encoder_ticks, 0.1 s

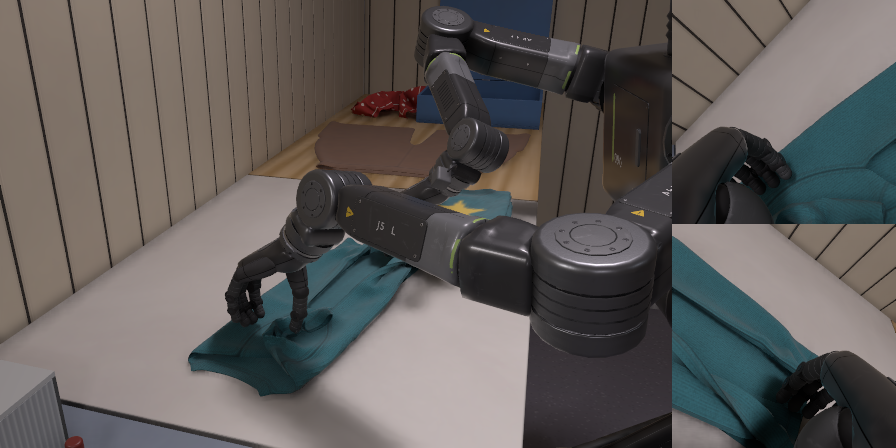R joints 111 12 -114 119 -116 90 -46, 422 -30 32, 0 0 -100, 91 -40 0, 47, tips 15 15 124, 21 78 125, 4 78 125, -12 78 121, -28 80 109. L joints 84 48 -80 92 67 -55 24, 601 207 36, 1 0 -100, -91 41 -1, 47, tips 15 -16 125, 21 -78 126, 4 -78 126, -12 -78 122, -27 -80 109. Torso joints 209. Base. Camera 437 944 479, 10 -92 -38, -99 -10 -1
3315,2185,749,3402,724,3068,1523,47,15,15,124,21,78,125,4,78,125,-12,78,121,-28,80,109,3004,2597,1136,3097,2808,1419,2316,47,15,-16,125,21,-78,126,4,-78,126,-12,-78,122,-27,-80,109,209,0,0,2048

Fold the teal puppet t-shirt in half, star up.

3317,2172,743,3409,713,3085,1542,47,15,16,124,21,78,125,4,78,125,-12,78,121,-28,80,109,2995,2612,1140,3120,2788,1438,2332,47,15,-16,125,21,-79,125,4,-78,126,-12,-78,122,-28,-79,110,209,0,0,2048
